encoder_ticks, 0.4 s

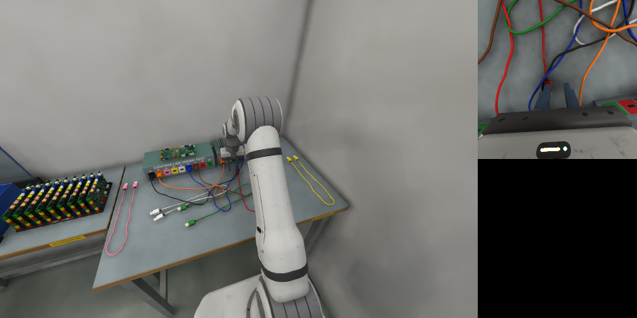R joints 4 38 91 0 52 2, 645 -40 40, 0 0 -100, 11 99 0, 27. Torso joints 402. Base. Camera 5 125 644, 74 -23 -64, -30 -96 0
2094,2477,3083,2051,2634,2073,27,402,0,0,2048

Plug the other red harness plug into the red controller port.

2114,2487,3091,2052,2616,2052,27,402,0,0,2048
